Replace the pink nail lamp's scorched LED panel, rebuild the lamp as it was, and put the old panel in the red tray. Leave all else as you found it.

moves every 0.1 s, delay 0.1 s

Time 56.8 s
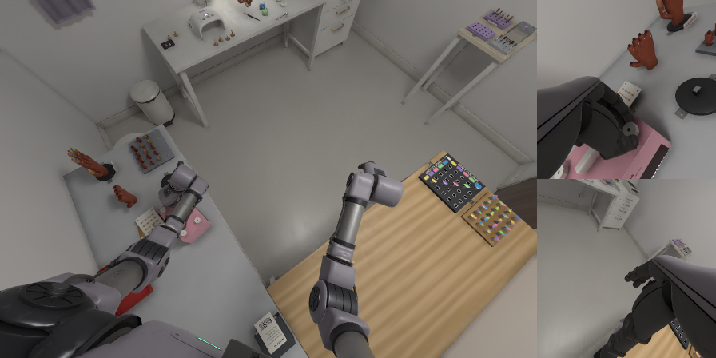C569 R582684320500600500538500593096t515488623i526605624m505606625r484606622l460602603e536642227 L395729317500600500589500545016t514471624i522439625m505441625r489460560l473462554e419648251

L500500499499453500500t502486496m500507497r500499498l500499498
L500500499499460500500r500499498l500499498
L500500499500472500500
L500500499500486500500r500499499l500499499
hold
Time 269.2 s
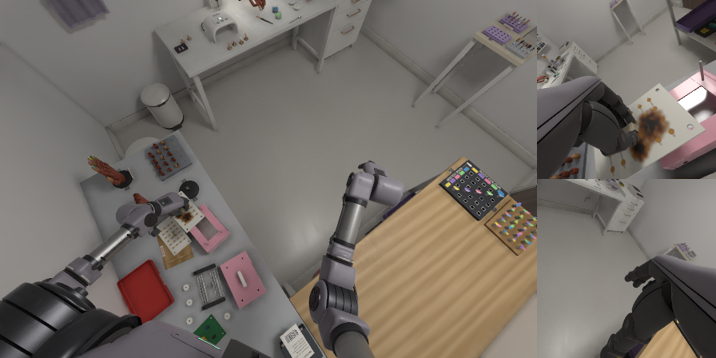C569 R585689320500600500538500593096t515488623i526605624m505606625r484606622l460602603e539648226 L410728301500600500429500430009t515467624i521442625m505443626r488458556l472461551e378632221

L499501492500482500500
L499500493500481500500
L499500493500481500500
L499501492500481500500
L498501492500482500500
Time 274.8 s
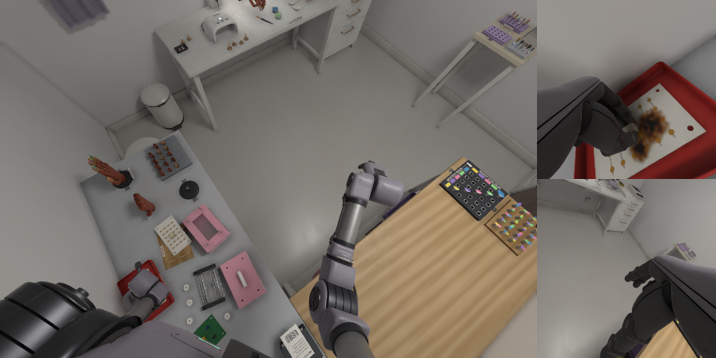C569 R585689320500600500538500593096t515488623i526605624m505606625r484606622l460602603e539648226 L368762219500600500578500562010t515467624i521442625m505443626r488457555l472460551e404644198

Lt501492498i500504499m500504499
Lt499500500i500501500m500501500
Lt500501500i500499500m500499500
L500501500
Lt500501500i500499500m500499500
Li500498500m500498500
Lt500505500i501494500m500494500r500500501
Lt500509500i501488500m500488500r500502505l500502504
Lt500511500i501488500m500491500r500501505l501503505
Lt500509500i501490500m500493500r500501505l501502506
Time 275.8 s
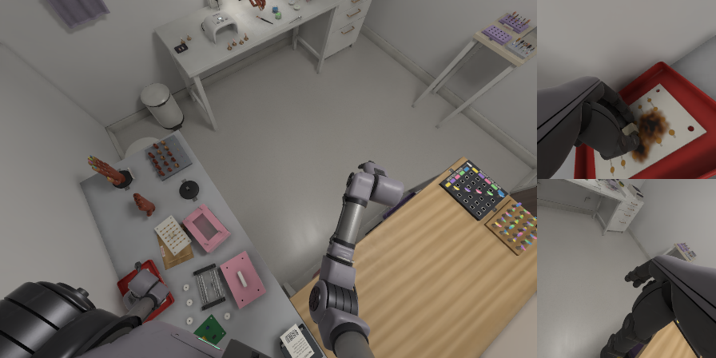C569 R585689320500600500538500593096t515488623i526605624m505606625r484606622l460602603e539648226 L368762219500600500578500562025t515473624i522434625m505434625r488458558l473461553e404644198

L500499500t500506500r500501506l500501505
L500491501
L501482503t500497500i500502500m500501500r500501504l500500502
L504479514t501489499i500504500m500504499r500500501
L509482528500499500500t502478495i499509498m500510497r500500498l500500498
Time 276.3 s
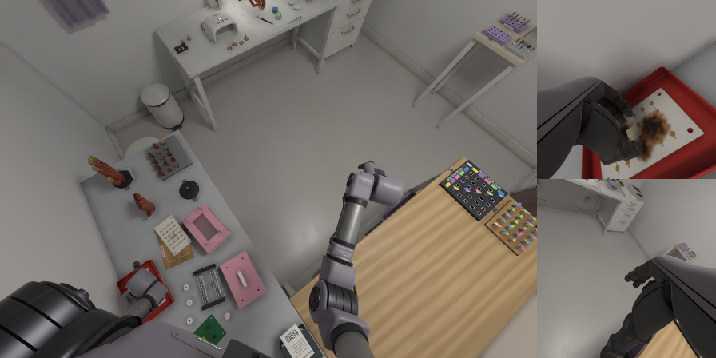C569 R585689319500600500538500593096t515488623i526605624m505606625r484606622l460602603e539648226 L368757220500600500578500562035t515479624i523428625m505430625r489460565l473463559e402641195

L514488543t500499500i500501500m500501500r500500501l500500501
L517491554500499500500t500501500i500501500m500500501r500500501l500500501
L519493560500499500500t499509502m500496501l500500501
L519493560500498500500
L520493559t500503501m500498500
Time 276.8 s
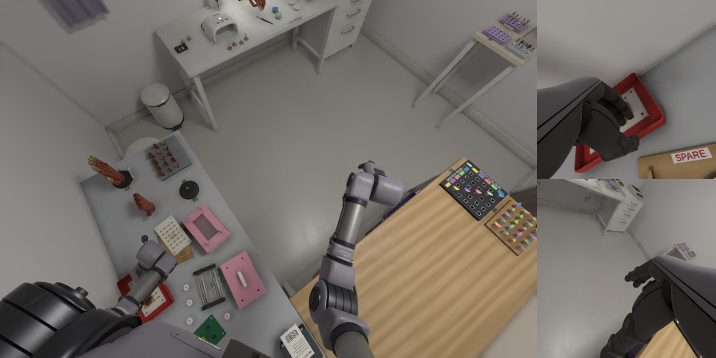C569 R585689320500600500538500593096t515488623i526605624m505606625r484606622l460602603e539648226 L376751246500600500577500564026t515473623i522432625m505433625r489460566l473463560e401644203

L519493558500499500500
L518493556500499500500
L516493552
L513495541500499500500
L509497526
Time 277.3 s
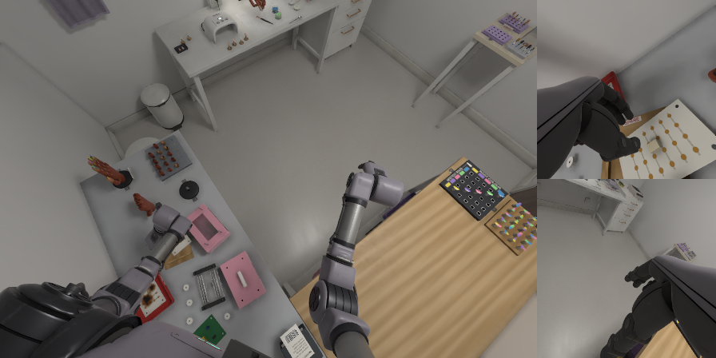C569 R585689320500600500538500593096t515488623i526605624m505606625r484606622l460602603e539648226 L386747276500600500575500566028t515475624i522432625m505431625r489460566l473463559e409652224

L504499512
hold
L500500500
hold
hold
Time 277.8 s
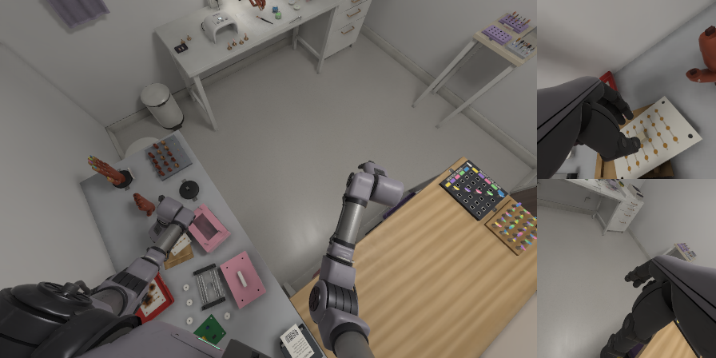C569 R585689320500600500538500593096t515488623i526605624m505606625r484606622l460602603e539648226 L388747281500600500575500566028t515475624i522432625m505431625r489460566l473463559e411653230

hold
L500507498502499501500
L501514496504499502500
L501521495505499503500
L501524495505500503500
L500522498504500502500
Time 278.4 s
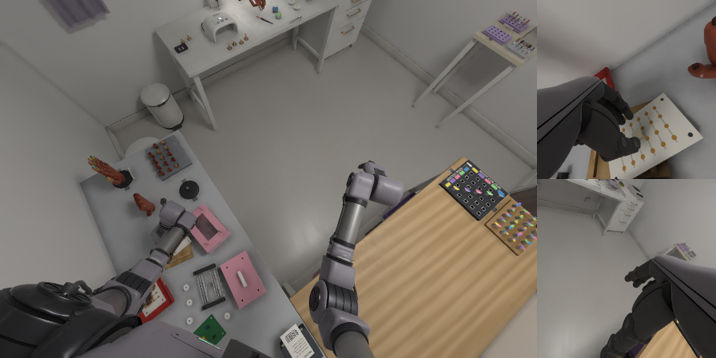C569 R585689320500600500538500593096t515488623i526605624m505606625r484606622l460602603e539648226 L388752279497600504574499567028t515475624i522432625m505431625r489460566l473463559e415654231

L500517500
L499509501
L500503500
hold
hold
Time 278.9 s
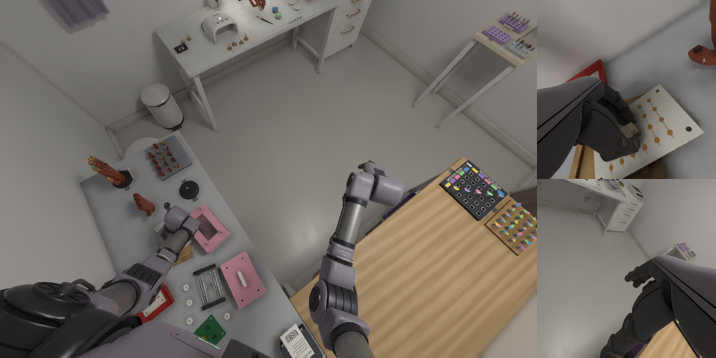C569 R585689320500600500538500593096t515488623i526605624m505606625r484606622l460602603e539648226 L387760279496600508574498567028t515475624i522432625m505431625r489460566l473463559e419655235

Lt500498500m500501500
Lt500495500i500503500m500505500
hold
Lt500496500i500503500m500505500
Lt500496500i500503500m500505500
Lt500496500i500503500m500505500
